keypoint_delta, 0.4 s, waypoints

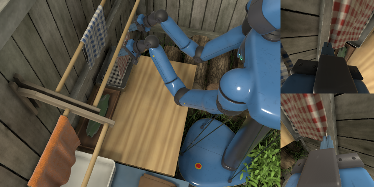R -111 1113 1151, -79 57 23, -55 -82 16, 2. L -166 1113 963, -79 57 22, 55 82 -16, 2. Base. Camera 1423, -4 85 53, 100 5 0

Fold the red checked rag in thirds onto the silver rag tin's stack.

R497512501498496501503503499 L498513502497496500502503498 B500500500
